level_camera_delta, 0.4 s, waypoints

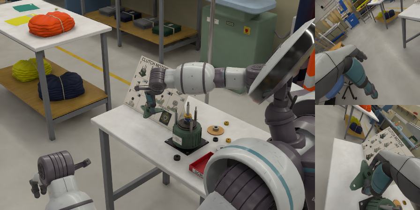R -35 1009 1719, 2 100 -2, -16 2 99, 19, tips 24 31 133, 25 85 135, 9 55 79. L -349 924 982, 0 100 0, 69 0 -73, 119, tips 21 13 152, 30 -130 154, 6 -130 154. Base. Camera 1924, 0 49 87, 100 0 0

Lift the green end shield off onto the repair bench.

R498614501503528500485t501513495i502487495m500500500 L501499500500500500500 B500500500
